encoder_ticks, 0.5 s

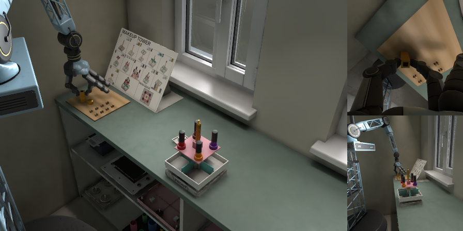R joints -69 63 -12 108 43 12 42, 368 490 67, 3 -2 -100, 94 -35 4, 19, tips 0 -22 177, 30 125 157, 0 20 179, -30 125 157. Torso joints 710. Base. Camera 165 -1034 1009, 33 73 -59, 91 -41 0
1266,2769,1916,3281,2533,2184,2523,19,0,-22,177,30,125,157,0,20,179,-30,125,157,710,0,0,2048

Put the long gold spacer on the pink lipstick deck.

1258,2749,1906,3293,2531,2195,2528,2,0,-10,172,30,115,165,0,1,171,-30,115,166,710,0,0,2048
